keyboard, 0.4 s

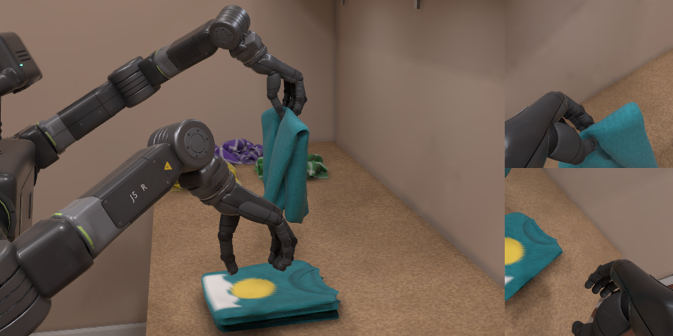R -13 393 882, 0 100 0, 93 0 37, 52, tips 15 13 124, 21 80 125, 4 80 125, -13 81 122, -27 83 110. L 66 256 1333, 5 100 1, -97 5 -25, 4, tips 12 -39 123, 21 -57 126, 4 -58 126, -13 -53 123, -28 -54 109. Base. Camera 576, -1 27 96, 100 4 0

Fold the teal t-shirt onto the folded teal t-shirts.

R> x1 L> a42 f2 s6 e1 j1 x4
